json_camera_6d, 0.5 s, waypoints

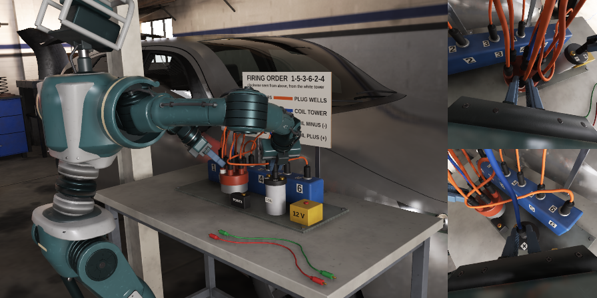R 159 52 1348, -5 56 83, 99 -7 11, 16. L -11 44 1480, 71 64 29, 21 20 -96, 15. Base. Camera 1330, -5 -98 -22
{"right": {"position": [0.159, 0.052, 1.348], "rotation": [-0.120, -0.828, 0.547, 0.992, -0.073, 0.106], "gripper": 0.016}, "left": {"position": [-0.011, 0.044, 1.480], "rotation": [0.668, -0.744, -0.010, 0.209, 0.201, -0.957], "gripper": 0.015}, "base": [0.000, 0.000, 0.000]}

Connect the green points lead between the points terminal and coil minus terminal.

{"right": {"position": [0.160, 0.050, 1.347], "rotation": [-0.118, -0.828, 0.547, 0.992, -0.073, 0.103], "gripper": 0.031}, "left": {"position": [-0.014, 0.041, 1.478], "rotation": [0.676, -0.737, -0.017, 0.200, 0.206, -0.958], "gripper": 0.030}, "base": [0.000, 0.000, 0.000]}
